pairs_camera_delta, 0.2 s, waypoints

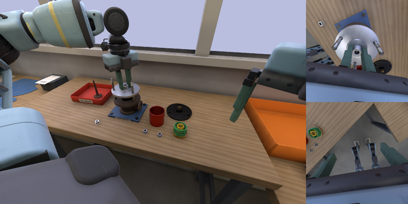R 196 48 192, 0 81 58, 70 42 -58, 110. L -109 -66 482, 1 82 57, 78 -36 51, 22. Camera 357, 0 -81 -58

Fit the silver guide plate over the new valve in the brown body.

R: position x=+0 y=+0 z=+0 | L: position x=+0 y=+16 z=+12 rotation rx=-0.1 ry=-0.1 rz=-0.1 grip=-22
